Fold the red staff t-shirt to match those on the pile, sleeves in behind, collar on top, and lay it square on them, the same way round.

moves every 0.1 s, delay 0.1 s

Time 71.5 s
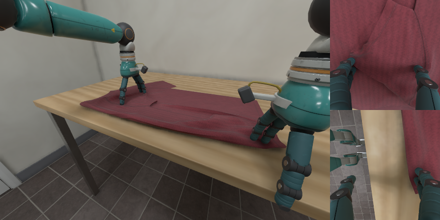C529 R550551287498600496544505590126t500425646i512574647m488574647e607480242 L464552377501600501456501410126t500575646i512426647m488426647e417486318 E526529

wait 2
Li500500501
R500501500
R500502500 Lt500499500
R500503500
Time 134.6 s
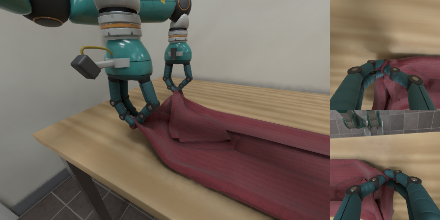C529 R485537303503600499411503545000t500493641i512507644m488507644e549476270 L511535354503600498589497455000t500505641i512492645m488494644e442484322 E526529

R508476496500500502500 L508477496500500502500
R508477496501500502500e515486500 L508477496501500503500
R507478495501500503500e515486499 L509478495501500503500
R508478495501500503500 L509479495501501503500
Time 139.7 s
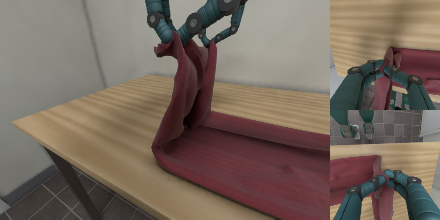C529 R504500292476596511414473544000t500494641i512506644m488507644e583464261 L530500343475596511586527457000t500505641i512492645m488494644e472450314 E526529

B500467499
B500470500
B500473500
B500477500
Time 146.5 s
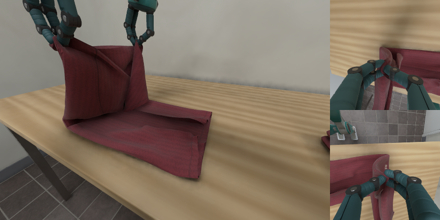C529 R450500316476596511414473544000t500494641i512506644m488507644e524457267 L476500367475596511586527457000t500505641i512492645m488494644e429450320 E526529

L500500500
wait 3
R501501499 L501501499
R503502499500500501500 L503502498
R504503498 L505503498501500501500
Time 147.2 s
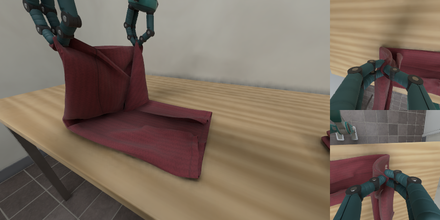C529 R450501316475596511414473544000t500494641i512506644m488507644e524457267 L476500367475596512586528457000t500505641i512492645m488494644e429450320 E526529

R506504497501500501500 L506504497501500502500
R507505496501500502500 L507505496501500502500
R508506495501500502500 L508506495501500502500
R510507494501500502500 L510507494501500502500
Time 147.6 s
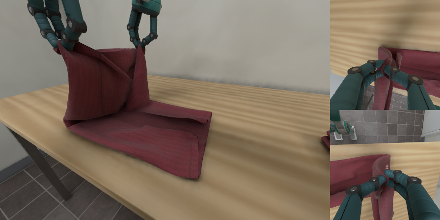C529 R453502315473596512415470543000t500494641i512506644m488507644e530459269 L479502365473595513585530457000t500505641i512492645m488494644e431450320 E526529

R511508493501500503500 L511508494501500502500
R512510492501500504500 L512509493501500503500
R513511492501500503500 L514510492501500503500
R515511491501499503500 L515511492502500503500
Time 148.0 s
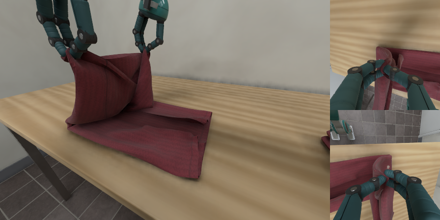C529 R458506312469594515416466543000t500494641i512506644m488507644e540463270 L483505362469594514584534458000t500505641i512492645m488494644e435451321 E526529

R515511491501499504500 L515512491502500504500
R516512491501500504500 L515512491502500504500
R515512491501500504500 L515512491502500504500
R515513491502500503500 L515513491502500503500
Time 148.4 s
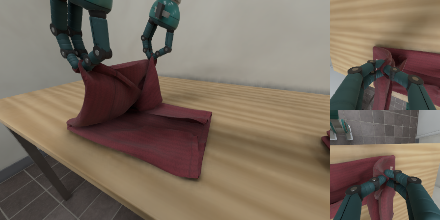C529 R464511308464592517418461542000t500494641i512506644m488507644e551469270 L490510359464592517582540459000t500505641i512492645m488494644e441454322 E526529

R515513491502500503500 L516513491501501503500
R515513491501500504500e525511495 L516513491501501503500
R515513491501500504500 L515513491502500504500e520501498
R515513491502500504500 L515513491502500504500e522497497
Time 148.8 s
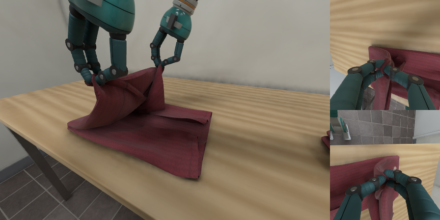C529 R470517304460589519420455541000t500494641i512506644m488507644e562475269 L496516355459589520580545459000t500505641i512492645m488494644e449457322 E526529

R515514491502500504500 L516513491502500503500e522501497
R515514491501500504500 L516514491502500503500
R515514491501500503500 L515515492502500503500
R515515491502499503500 L515515491502500504500
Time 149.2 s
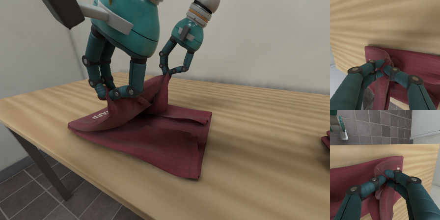C529 R477523301455586522423450539000t500494641i512506644m488507644e572481265 L503522351455586522577551461000t500505641i512492645m488494644e458457320 E526529

R515514491502499504500 L515515491502500504500
R515515491501500504500 L515515491502500503500
R515516491501500504500 L515516491502500503500
R515516491502500504500 L515516491502500504500
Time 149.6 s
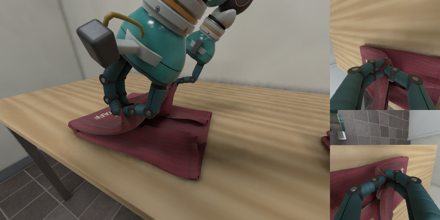C529 R483529297450583524426445538000t500494641i512506644m488507644e581488260 L509528348450583525574556463000t500505641i512492645m488494644e467462318 E526529

R516515491502500504500 L515516491501501504500
R516515491502500503500 L515516491502501503500
R515516491502500503500 L515516491502500503500
R514516492502500504500 L514516491502500503500
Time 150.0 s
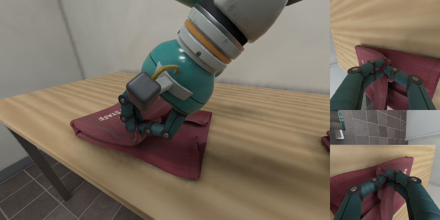C529 R490536293446580527429440536000t500494641i512506644m488507644e590494253 L515535344446579527571561464000t500505641i512492645m488494644e477467314 E526529

R514515492501500504500 L514516491502500503500
R513514493501500503500 L513514492501500503500
R511513494501500503500 L512512493501500503500
R509511494501500502500 L510511494501500502500
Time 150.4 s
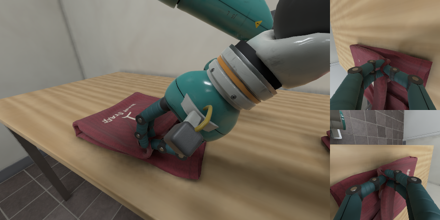C529 R496543290441576529432435534000t500494641i512506644m488507644e598501243 L522542341442576529568565466000t500505641i512492645m488494644e488475307 E526529

R509510494501500502500 L508510495501501502500
R507508496501500502500 L507508496501501502500
R506507497 L506507496501500501500
R504505497501500501500 L505505497501500501500
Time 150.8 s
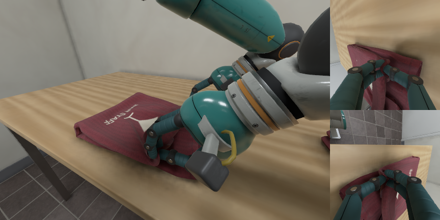C529 R499546288440574530434433533000t500494641i512507644m488507644e601503239 L525545339440574530566567467000t500505641i512492645m488494644e492478304 E526529

R504504498 L503504498
hold
hold
hold
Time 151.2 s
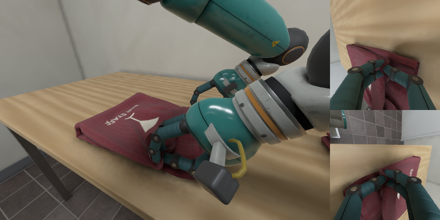C529 R500548287439573531434432533000t500494641i512507644m488507644e602504236 L526546338439573531565568467000t500505641i512492645m488494644e494479302 E526529

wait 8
Rt500518490i500484492m500484492 Lt500483490i500518492m500515493
R500499500t500508497i500493497m500493497 L500499500t500493497i500508496m500506497
R500498500499500499500t500494503i500505501m500505501 L500497500499499499500t500507503i500496501m500494502
R500497500498499497500t500488504i500510502m500510502 L501497501498499497500t500513505i500492502m500490503
R500498500497499495500t500484504i500514502m500514502 L501498500498500495500t500518505i500487502m500485503
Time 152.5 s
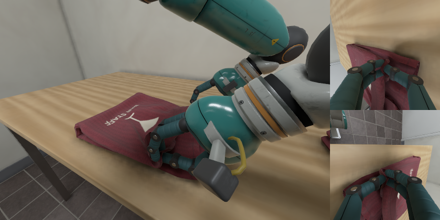C529 R500547287440574530434433533000t500492642i512509645m488509645e602504237 L526546338440574530566567467000t500507642i512490645m488492645e493479302 E526529

R501499499497500494500t500485503 L501498500497500494500t500517503i500488501
R502499499498500495500t500494501i500506501m500506501 L502498500498499495500t500507500i500494500m500494500
R502499499498500497500t500499500i500501500m500501500 L502499499499500497500t500501500i500499500m500499500
R503500499499500498500 L503500498499500498500
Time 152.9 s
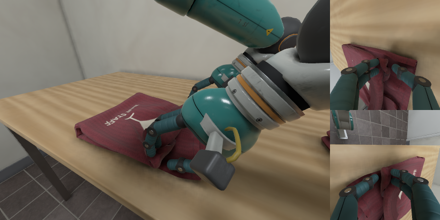C529 R501547287445579527429439535027t500477646i512521647m488521647e601501241 L527545338445579527571561465027t500524646i512479647m488479647e490477305 E526529

R504500499499500497500 L504500499498500497500t500498500
R505500498498500496500t500501500 L505500498498500496500
R506500497498500495500 L506500497498500495500
R508501496497500495500 L507500496497500495500
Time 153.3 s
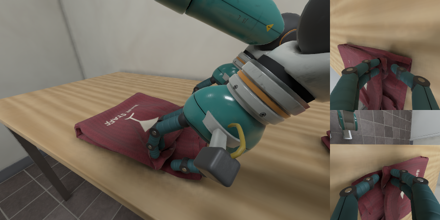C529 R502547286449582525426443537025t500478646i512520647m488520647e600499242 L528545337449582525574557463024t500522646i512480647m488480647e489476306 E526529

R509500496497500494500 L509500496497500494500
R511500495497500493500 L511500495497500494500
R512500494497500493500 L512499495497500493500
R514500493496500493500 L513499494497500493500
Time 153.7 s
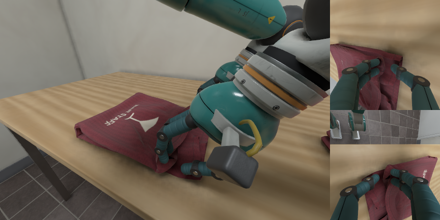C529 R507547284457588521421452539025t500479646i512520647m488520647e601495243 L533545335457588521578548461024t500521646i512480647m488480647e488476307 E526529

R515500493496500493500 L514500493496499493500
R515500494497500493500 L514500492496499493500
R513499494497500493500 L513500494497500493500
R509496495496500492500 L510497496497500493500
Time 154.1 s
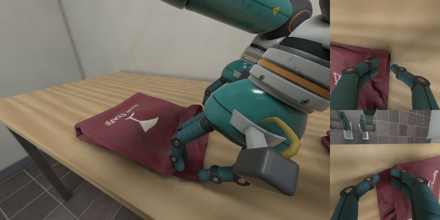C529 R513547281466593516417462541025t500479646i512520647m488520647e602491244 L539545332466593516583538459024t500521646i512480647m488480647e488475307 E526529

R506492497496500492500 L506493497497500493500
R504487499497500493500 L504487498497500493500
R504483499497500493500e493479512 L504482499496500493500
R502481499497500493500 L503480500496500493500
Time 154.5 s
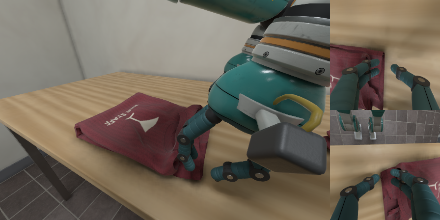C529 R516542279476596512414473543025t500479646i512520647m488520647e600486247 L542542330476596512586527457024t500521646i512480647m488480647e485473310 E526529

R500481500497500493500 L501481500497500493500
R498482502497500494500 L498482501497500494500
R495483503497500494500 L495483503497500495500
R492483504497500494500 L492484504497500495500
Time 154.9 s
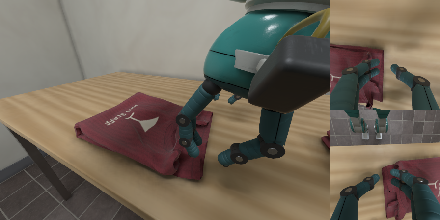C529 R516534279485599507412484544025t500479646i512520647m488520647e596477253 L542533330485599507588517456024t500521646i512480647m488480647e479469313 E526529

R489483506497500495500 L490483506497500494500
R488484507498500495500 L487484507498499494500
R487484507498500495500 L486485507498499495500
R486486507498500496500 L486487507498500496500
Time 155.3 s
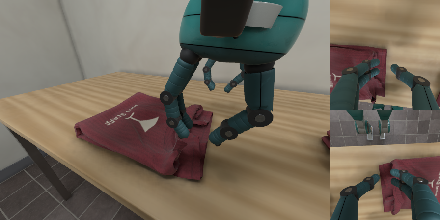C529 R511527282493600503411492544025t500479646i512520647m488520647e588471259 L537527333493600504590508456024t500521646i512480647m488480647e470466318 E526529

R487488506498500496500 L487489507498500497500
R489490505499500497500 L488491507498500497500
R490492505499500498500 L490491505498500497500
R492494504499500498500 L492494504
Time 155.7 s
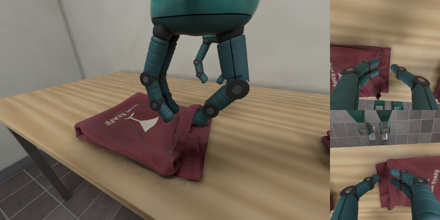C529 R506522284498600501410498544025t500479646i512520647m488520647e580466263 L532522335499600501590502456024t500521646i512480647m488480647e461464320 E526529

R494496503 L494496503
R497497502 L497498502500500499500
hold
R500500500 L500500500
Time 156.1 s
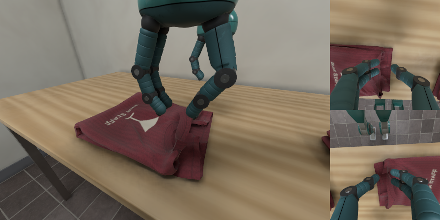C529 R504520285499600500410500544025t500479646i512520647m488520647e576465265 L530520336500600500590500456024t500521646i512480647m488480647e457463321 E526529

hold
Rt500501500 Lt500499500i500501500m500501500
R498502502500500499500t500505499i500497499m500496499 L496501500t500495499i500504499m500504499
R495504505t500504500i500496500m500496500 L491502501t500496500i500504500m500504500
R492507508500500499500t500506498i500495499m500495499 L485505501t500493498i500505499m500505499
R490509511500500499500t500515494i500488496m500488496 L481507501499500499500t500485494i500512496m500511496
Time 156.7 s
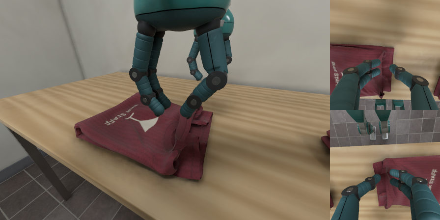C529 R502522287501600500410501544017t500483645i512517646m488517646e573466266 L527521336500600500590500456016t500517645i512484646m488484646e454464322 E526529

R487512512499500498500t500503499i500498499m500498499 L478509502t500496499i500503499m500503499
R486515514499500498500t500508497i500494498m500493498 L476511502499500498500t500492497i500506498m500506498
R487517513500500498500t500492504i500504503m500504503 L476514501t500508503i500495502m500495502
R489517512500500498500 L478515501499501498500t500507503m500496502
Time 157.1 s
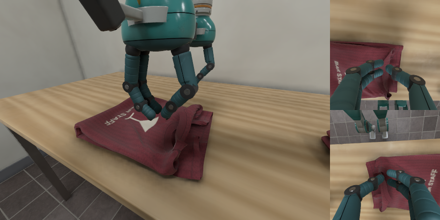C529 R498527292503600498410504544004t500491642i512511644m488511644e567467268 L518526337503600499590497456002t500509642i512490644m488489644e445465323 E526529

R490517510499500498500t500493503i500504502m500504502 L482516501
R492519509 L484517500499500499500
R494520506500500499500m500501500 L487518500499500499500
R496519504500500498500e490506501 L489519500499500498500
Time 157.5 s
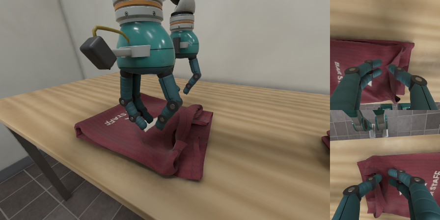C529 R494535296505600497411506544014t500484645i512515647m488515647e559472269 L510533337504600497589495455014t500516646i512485646m488485646e436468323 E526529

R497520503e492507500 L492520500
R497521503e495510500 L494520499
R499520502e498511499 L496520499
R500517501e499510499 L497518500
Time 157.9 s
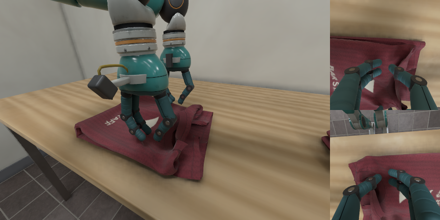C529 R492544298507600496411508544014t500484645i512515647m488515647e556475270 L507541337506600497589493455014t500516646i512485646m488485646e432472323 E526529

R500512501e499506499 L499513500
R500510500 L499511499
R500504500
hold
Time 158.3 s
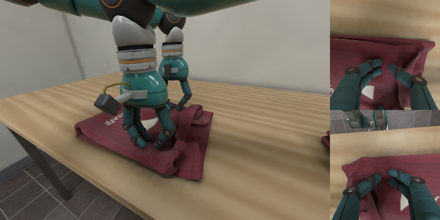C529 R492549298507600497411508544014t500484645i512515647m488515647e555479269 L506547337506600497589493455014t500516646i512485646m488485646e432476322 E526529

hold
R500500500
R500501500 L500501500
R500502500 L500502500
R500503500 L500503500
R500503500 L500503500
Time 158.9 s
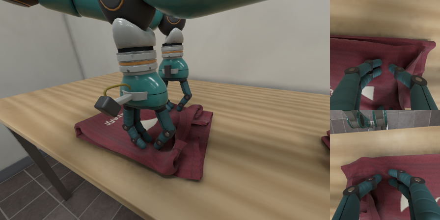C529 R492549298507600497411508544014t500484645i512515647m488515647e555479269 L507547337506600497589493455014t500516646i512485646m488485646e432476322 E526529

R500503500 L500503500
R500503500 L500503500
R500503500 L500503500
R501503500 L501503499
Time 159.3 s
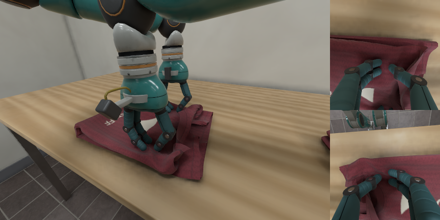C529 R492550298507600497411508544014t500484645i512515646m488515647e555480269 L507548337506600497589493455014t500516646i512485646m488485646e432477322 E526529

R501503500 L501503499
R500503500 L500503500
L500503500
R501502500i500501501m500501500 L500503500
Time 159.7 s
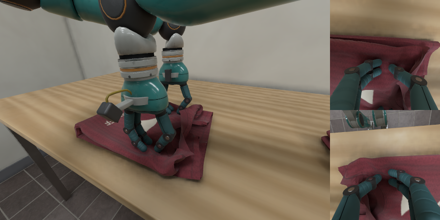C529 R492551298507600497411508544014t500484645i512515646m488515647e555480269 L507550337506600497589493455014t500516646i512485646m488485646e432477322 E526529

R501502500i500502501 Lm500499500
L500502500
L500502500i500500501
R501503500 L500502500
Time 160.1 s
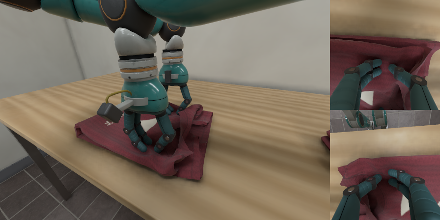C529 R492551298507600497411508544014t500484645i512515646m488515646e555480269 L507550337506600497589493455014t500516646i512485646m488485646e433478322 E526529

Ri500502501 Lm500499501
hold
Rt500499500i500503501 Li500499500
Rm500501501
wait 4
Rt500500501m500502501
Ri500503502
Ri500504502
Rt500498500i500505501m500503501 L501502500500500499500t500501500i500498500m500497501
R502503500499500499500 L502502500499499498500
R503503499t500494500i500508501m500506501 L502502499t500504500i500495500m500494501
